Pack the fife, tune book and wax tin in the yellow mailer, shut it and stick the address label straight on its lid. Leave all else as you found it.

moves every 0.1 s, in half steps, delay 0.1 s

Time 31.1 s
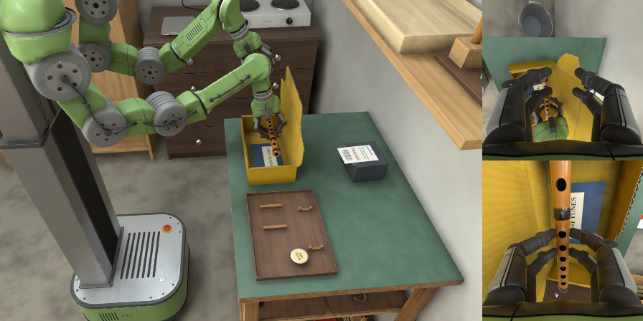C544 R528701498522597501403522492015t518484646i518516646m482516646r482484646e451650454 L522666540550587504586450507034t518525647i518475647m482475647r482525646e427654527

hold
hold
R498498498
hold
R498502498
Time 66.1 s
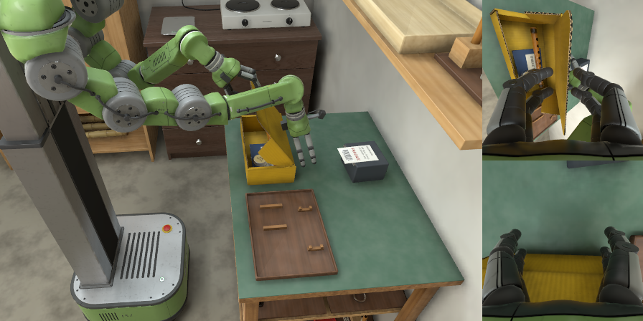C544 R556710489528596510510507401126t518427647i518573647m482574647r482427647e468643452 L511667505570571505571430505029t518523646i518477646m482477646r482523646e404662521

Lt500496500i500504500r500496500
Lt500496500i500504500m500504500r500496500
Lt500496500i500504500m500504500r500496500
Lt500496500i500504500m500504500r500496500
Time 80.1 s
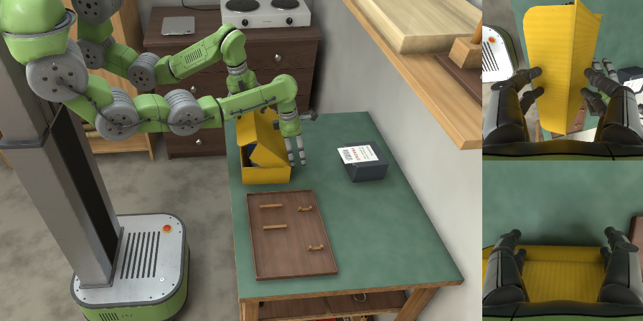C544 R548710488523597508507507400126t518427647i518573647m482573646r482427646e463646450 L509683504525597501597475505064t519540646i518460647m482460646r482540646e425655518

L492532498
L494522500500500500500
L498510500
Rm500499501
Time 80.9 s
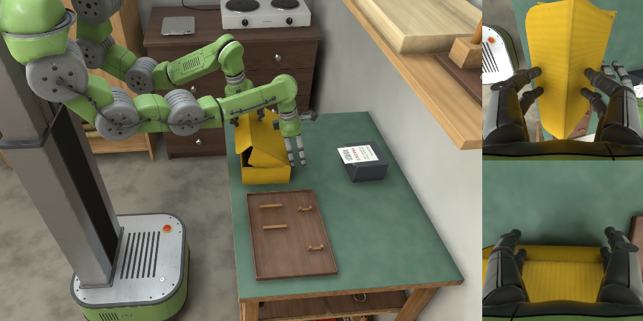C544 R548710488522597508507507400126t518427647i518573647m482573647r482427646e463646450 L508691504524597501597476505065t519540646i518460647m482460646r482540646e423658518

L514508499i500501500
Rm500499500r500500501 L522510501
L526508501
L526506501i500503500m500503500
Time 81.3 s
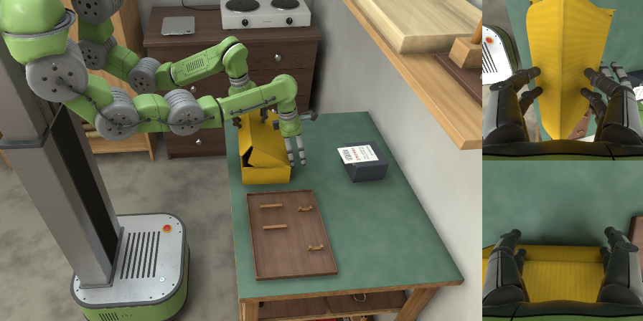C544 R548710488523597508507507400126t518427647i518573647m482573647r482426647e463646450 L511693504524597501597476504066t519540646i518458647m482458646r482540646e425658518

Rr500501500 L520502501
L514500499i500504500
Rr500501500 L508498500i500505500m500505500
Lm500506501
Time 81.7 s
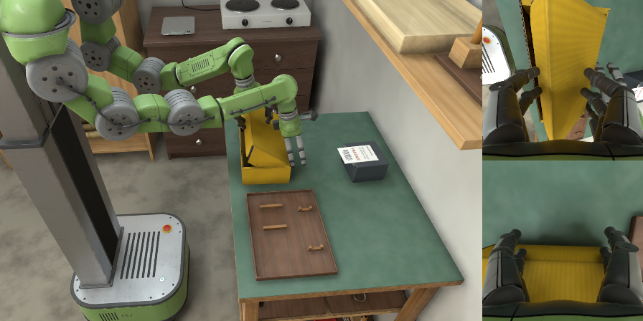C544 R548710488523597508507507400126t518427647i518573647m482573647r482427647e463646450 L515693505524597501597476505067t519540646i518457647m482457646r482540646e429658517

Li500506500
Li500506500m500506500
Rr500501500 Li500506500m500506500
Li500506500m500506500
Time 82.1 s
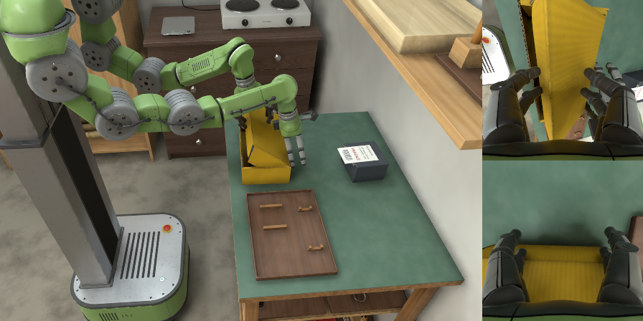C544 R548710488523597508507507400126t518427647i518573647m482573647r482427647e463646450 L515693505524597501597476504065t519540646i518459647m482459647r482540646e429658517

Li500506500m500506500
hold
hold
hold
Rr500500499 L500502498500500500500
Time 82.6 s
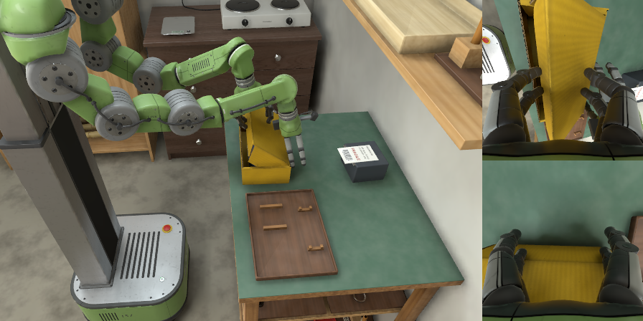C544 R548710488523597508507507400126t518427647i518573647m482573647r482428647e463646450 L515693505524597501597476505064t519540646i518461647m482460647r482540646e429658517

L498506498500500502500
L498510498500502504500
Rr500499500 L498512498500502504500
L498512498500500504500i500502499
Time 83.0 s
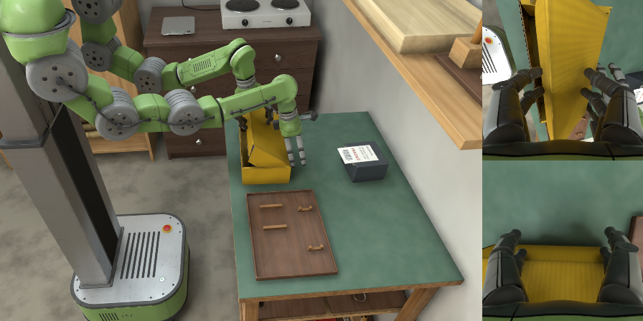C544 R548710488523597508507507400126t518427647i518573647m482573647r482428646e463646450 L515694504522598501598478504062t519540646i518462647m482462647r482540646e430658517

Rm500500499 L498514500m500503499
L498512500500500502500i500501500m500502499
L496512500
Rm500501500r500499500 L494514498500502498500m500502500
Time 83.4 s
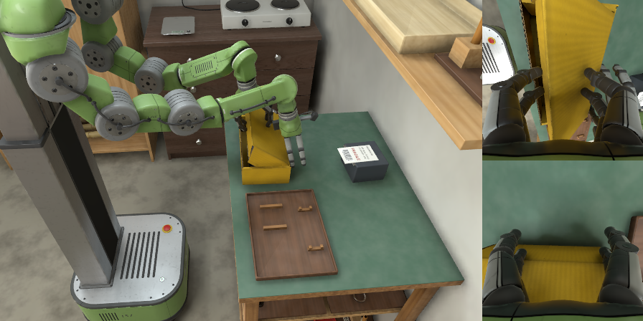C544 R548710488523597508507507400126t518427647i518573647m482572646r482427646e463646450 L515697504519598501598481504063t519540646i518461646m482461646r482540646e430658517

Rm500502500 L494516498500502496500m500502500
L492516498500500494500t499499500i500501500m500502500
Rr500499500 L492518498502500494500r500499501
L492518498502500494500
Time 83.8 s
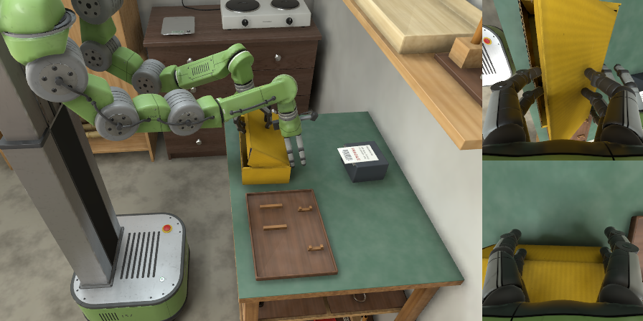C544 R548710488523597508507507400126t518427647i518573647m482573646r482427647e463646450 L514698504523597501597477503065t518541646i518460646m482460646r482541646e428660517

L492516498500500494500m500503500
L490518499i500503501
L490518499t500498501r500498501
L488516499500500506500
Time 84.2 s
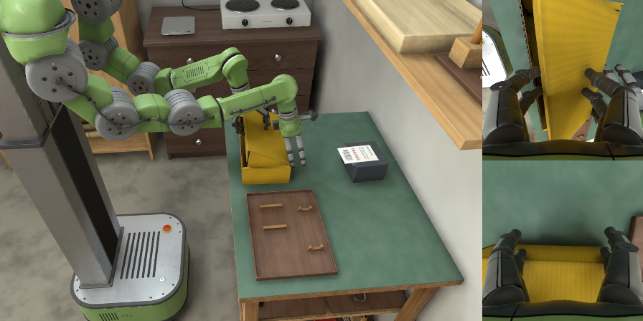C544 R548710488523597508507507400126t518427647i518573647m482573646r482427647e463646450 L513700504528596501596472504067t518541646i518459647m482459647r482542647e424663518

L488514499501500512500m500504500r500497501
L488512499501500516500t500499500i500501499m500501500r500499500
Rm500500501 L488512499499500518500t500499500
L486512499499500520500i500501499m500501500
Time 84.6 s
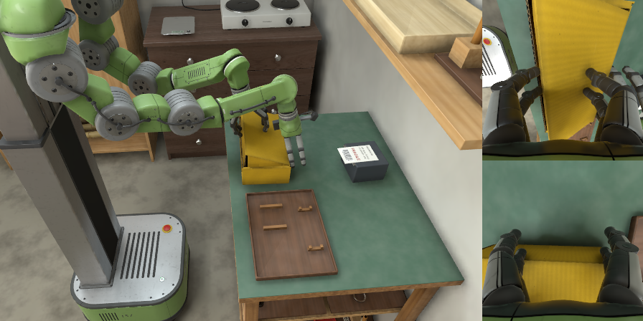C544 R548710488522597508507507400126t518427647i518573647m482574646r482427647e463646450 L511702504522598501597478504070t518544647i518458647m482458647r482545647e424662518

L488510499499500520500r500496500
Rm500498500 L488508499499500522500r500495500
Rm500499500r500501500 L488506499499500522500i500499500m500499500
L490510501499500522500r500494500
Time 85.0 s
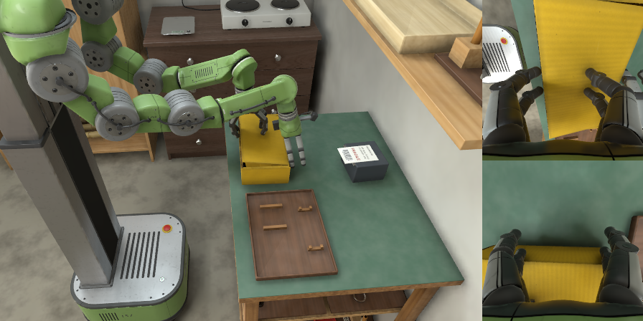C544 R547710488522597508507507400126t518427647i518573647m482573647r482426647e463646450 L509704504508600500600492504068t518543647i518459646m482459647r482546647e429659517

L492512500499500522500t500499499m500498500r500493500
L494512500501500518500t500501499i500499500r500493500
L496510498501500512500r500493500
Lt500501500
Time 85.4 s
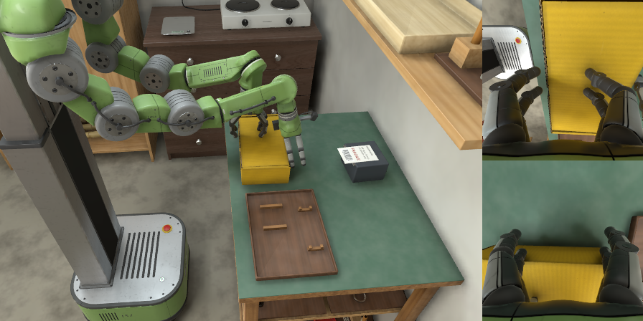C544 R547710488523597508507507400126t518427647i518573647m482573647r482427647e463646450 L508705504496600500600504504068t518542646i518458646m482457647r482544646e435655517

Lr500493501
L492506498500502504500
hold
L494508500
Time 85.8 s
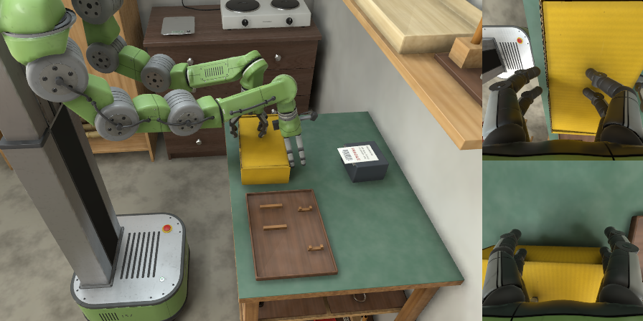C544 R547710488523597508507507400126t518427647i518573647m482573647r482427647e463646450 L508705504495600500600505503069t518543646i518458646m482457647r482544646e436655517

R500494500t500503500i500496500m500497500r500504500 L496504500
R502480500t500509500i500491500m500491500r500509500 L494490500
R506462500t500511500i500489500m500489500r500511500 L494470498
R512442499500502498500t500509499i500489499m500490499r500511499 L498438498r500499500
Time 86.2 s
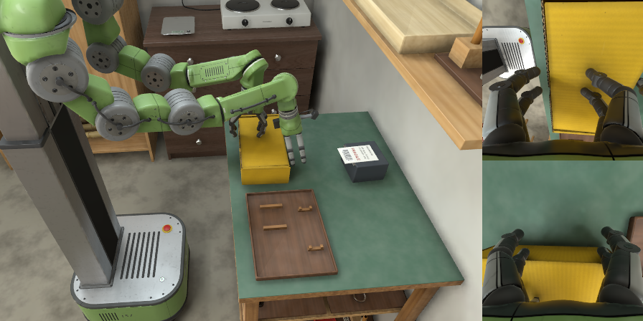C544 R548708488522597508507507400116t518434647i518566647m482566647r482434647e463646451 L508704504494600500600506503069t518543646i518458646m482457647r482539647e436654517

R516432497502504498500t500507499i500489499m500490499r500511499 L498422500r500504500
R516442495508510496500t500505500i500489500m500490500r500511500 L498426506502504494500r500505500
R516462491514518493500t500506500i500488500m500488500r500513500 L499442512503510488500
R513482487518524493500t500507500i500487500m500488500r500513500 L501462522507518482500
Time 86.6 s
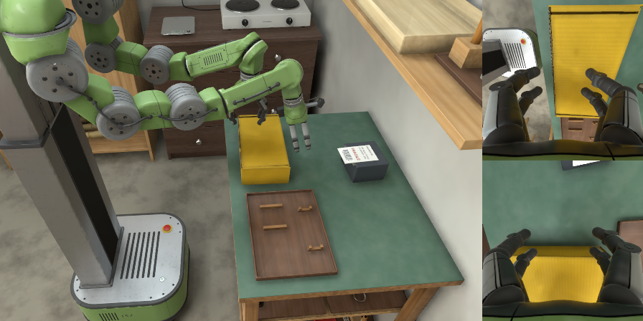C544 R552696488525596511502510401093t518443647i518552647m482553647r482448646e465642450 L508690505497600500600503501069t518543646i518458646m482457647r482542647e436647517

R511490485522528491500t500508500i500488500m500489500r500512500 L503476528507522478500e466504508
R509498486521530489500t500508500i500488500m500488500r500512500e489520487 L504486530507524476500e460516510
R511498485521530489500t500508500i500488500m500488500r500512500e481524481 L504488532507526472500e480510505
R511496487521530489500t500509500i500488500m500488500r500512500e489514489 L502490532509526472500e456530510
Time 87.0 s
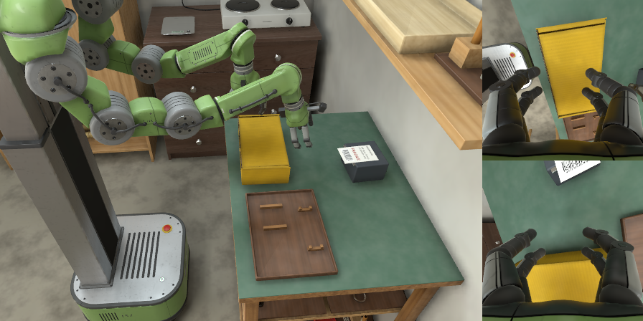C544 R555694485534592518483525405068t518453647i518537647m482539647r482464647e462646446 L509685511514599504598487485069t518543646i518458646m482457647r482543647e429648518

R509498488521530489500t500509500i500488500m500488500r500511500 L502488532509524472500
R509496488521530489500t500512500i500495500m500493500r500505500 L502488532507524472500
R511498485521530489500t500512500i500495500m500494500r500504500 L504488532507526472500
R513496487521530489500t500512500m500496500 L504490532509526472500
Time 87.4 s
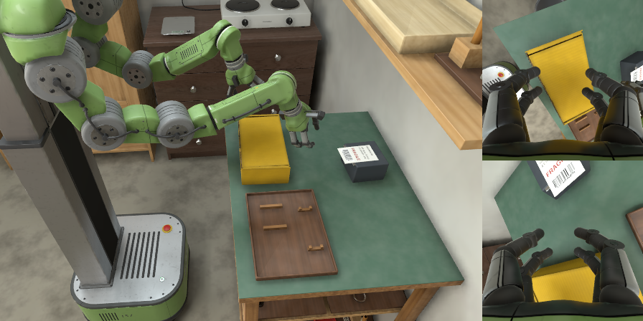C544 R558693483546586523466541415043t518466647i518526647m482527647r482475647e457650443 L511682518534594504589469467069t518543646i518458646m482457647r482543647e420654521

R511498487521530489500t500503500i500493499m500493499r500507499 L504488532511524473500
R509498488521530489500t500501500i500499500m500499500r500501500 L505486528513524475500
R509498488521530489500t500502500i500498500m500498500r500501500 L505484526517524479500
R511498487521530489500t500510498i500490497m500490497r500509497 L507482524523522481500
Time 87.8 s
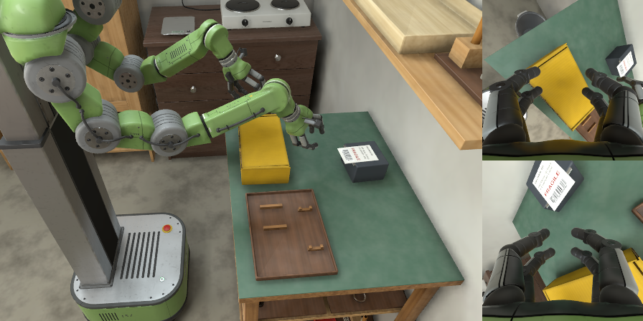C544 R561693480557578524453556432032t518473647i518522646m482522647r482478646e453655440 L513679524552586504574457449069t518543646i518458646m482457647r482543647e411659523

R513496487521528487500t500503500i500501500m500501500r500499500 L509482524525522483500
R511498487521528489500r500497501 L511482521525522483500
R511498487521530489500 L511480521525522483500
R511498489521530489500 L507482520523520485500
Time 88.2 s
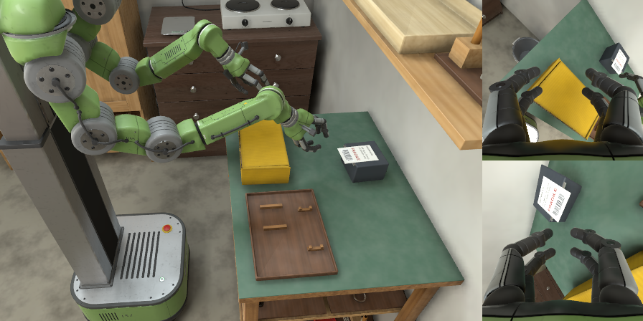C544 R564692478568570523445569453028t518477646i518521646m482521646r482479646e449660439 L515676529563577509559460430069t518543646i518458646m482457647r482543647e407660523

R511498489521530489500 L505486518519518487500
R511496489521530489500 L503490512513512489500
R511498489519530489500 L502494506508506494500
R512504491519526487500
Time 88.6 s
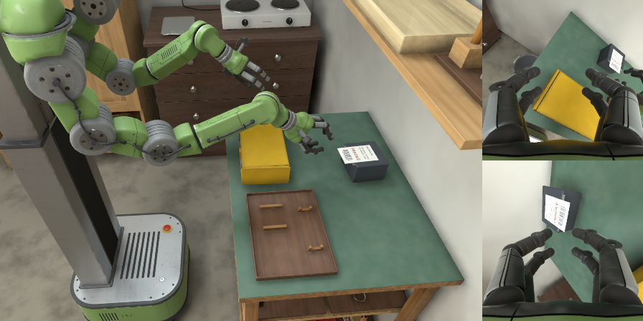C544 R567692475577561517443579476029t518477647i518522646m482523647r482477647e447663439 L517673533570571510548464420069t518543646i518458646m482457647r482543647e404662523

R514514491515522487500
R518532493511514485500
R520544497507508486500
R520554499503502486500
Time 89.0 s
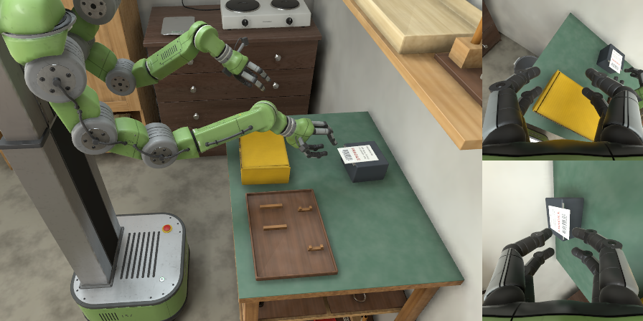C544 R571696474584552512448585492029t518477647i518522646m482523647r482477647e446665439 L517673533570570510547465419069t518543646i518458646m482457647r482543647e404662523

R518550499503500486500
R514540499501500488500
R508526500502500492500
R502512500
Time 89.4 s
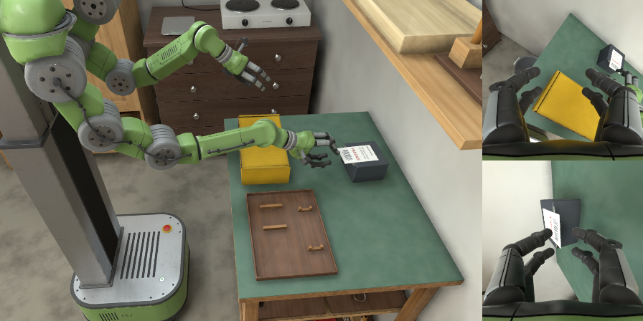C544 R575706474589545512456589494029t518477647i518522646m482523647r482477647e447667440 L517673533570570510547465419069t518543646i518458646m482457647r482543647e404662523

R498504498500500498500
hold
hold
R506500500
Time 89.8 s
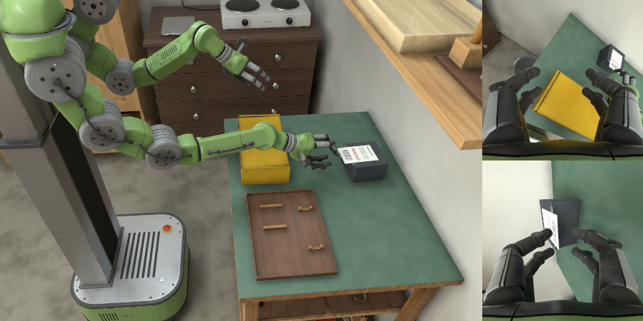C544 R575707474589543513457590494029t518477647i518522646m482523647r482477647e448667440 L517673533570570510547465419069t518543646i518458646m482457647r482543647e403662523

R516502501
R528502503
R534504502
R536502504
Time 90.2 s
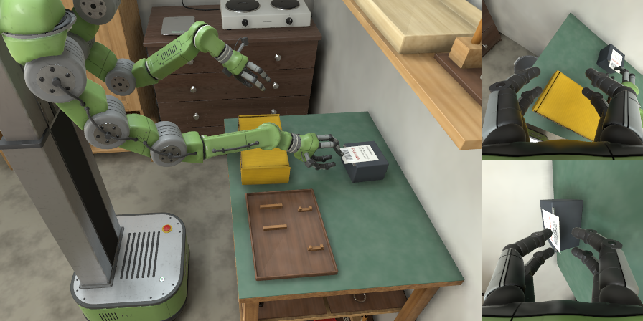C544 R581708475589543512457590494029t518477647i518522646m482523647r482477647e454664441 L517673533570570510547465419069t518543646i518458646m482457647r482543647e404662523

R534500504
R526496503
R514498501
R506498500
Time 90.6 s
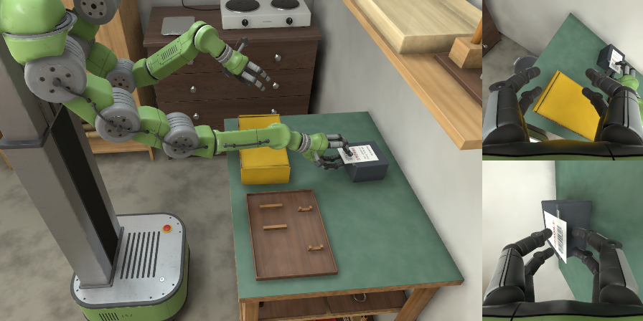C544 R587708475589543512457590494029t518477647i518522646m482523647r482477647e460660443 L517673533570570510547465419069t518543646i518458646m482457647r482543647e403662523

R500498500
hold
Rt500503500i500498500m500497500r500503500
Rt500505500i500496500m500495500r500505500
Rt500505500i500496500r500505500
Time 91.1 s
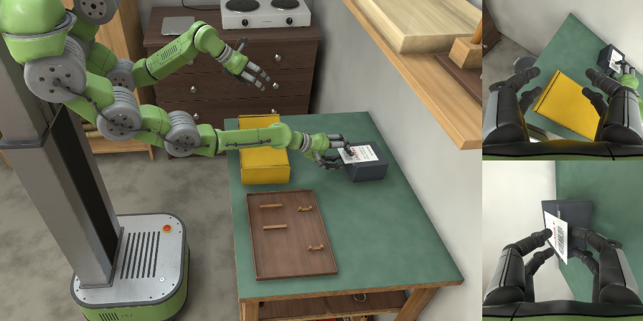C544 R587708475589543512457590494029t518478647i518522646m482522647r482478647e461659443 L517673533570570510547465419069t518543646i518458646m482457647r482543647e403662523

Rt500505500i500496500m500495500r500505500
Rt500505500i500496500m500495500r500505500
Rt500505500i500496500m500495500r500505500
Rt500505500i500496500m500495500r500505500
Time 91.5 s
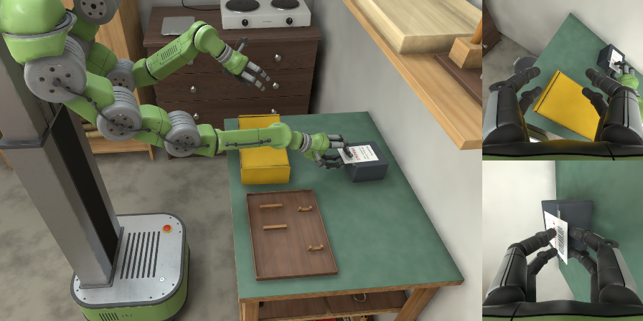C544 R587708475589543512457590494017t518484647i518517646m482516647r482484647e461659443 L517673533570570510547465419069t518543646i518458646m482457647r482543647e403662523

Rt500505500i500496500m500495500r500505500
Rt500505500i500496500m500495500r500505500
Rt500505500i500496500m500495500r500505500
Rt500505500i500496500m500495500r500505500
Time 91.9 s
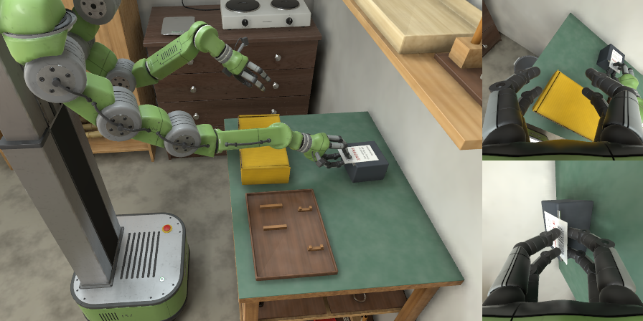C544 R587708475589543512457590494006t518491647i518513646m482510647r482490647e461659443 L517673533570570510547465419069t518543646i518458646m482457647r482543647e403662523

Rt500502500i500496500m500495500r500505500
Rt500500499i500495500m500499499r500500499
Rt500503499i500497499m500495498r500504498
Rt500509496i500492496m500489495r500511495
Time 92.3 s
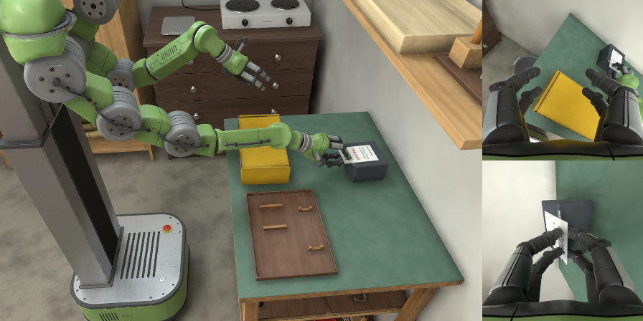C544 R587708475589543512457590494000t518493647i518509647m482508648r482493647e461659443 L517673533570570510547465419069t518543646i518458646m482457647r482543647e403662523

Rt500513494i500488493m500484492r500517492
Rt500513494i500486493m500482492r500518492
Rm500483492
Rr500516492
